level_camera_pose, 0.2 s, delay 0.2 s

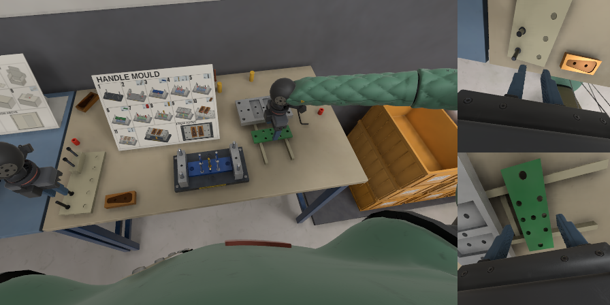R 179 745 540, 0 100 1, 19 1 -98, 74. L -530 669 244, 0 100 0, 99 0 15, 26. Base. Head -9 60. Camera 1655, 0 87 50, 100 0 0
R545686385500600501519501402074 L367667311500600500599500515026 B500500500 E500500

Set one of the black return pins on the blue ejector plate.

L357674308500600501599500515026
